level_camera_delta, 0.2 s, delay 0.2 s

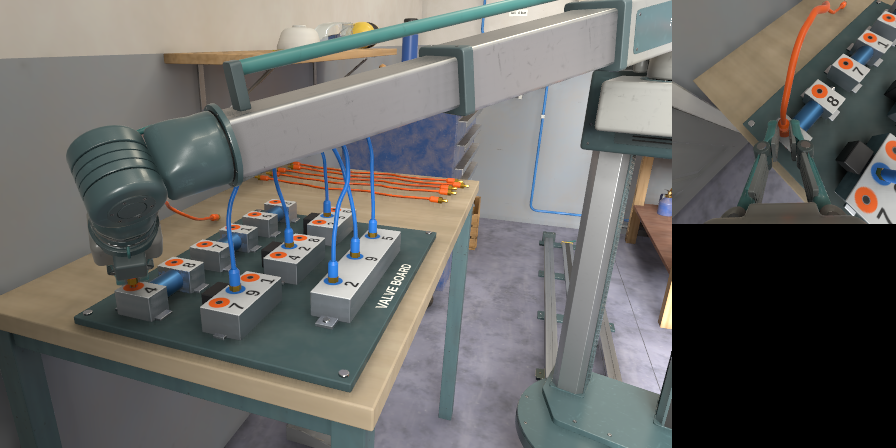R -263 278 592, -29 71 64, 91 0 40, 12. Base. Camera 355, 0 34 94, 100 0 0

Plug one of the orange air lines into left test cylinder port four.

R500520501497500498488 B500500500
